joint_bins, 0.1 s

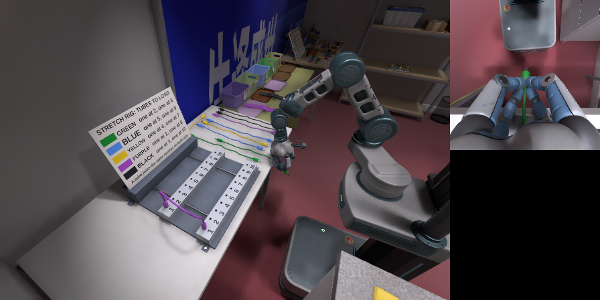R joints 65 -77 35 112 -7 48 -24, 416 -56 792, -27 2 -96, 73 65 -19, 8, tips 0 -12 158, 13 0 158, 0 15 158, -16 0 158. Torso joints 558. Base. Camera 384 711 1515, 31 -69 -66, -91 -42 1

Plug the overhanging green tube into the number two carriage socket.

128 128 128 128 128 128 128 0 128 128 128 132 128 128 128 127 128 129 128 128 128 128 128 128
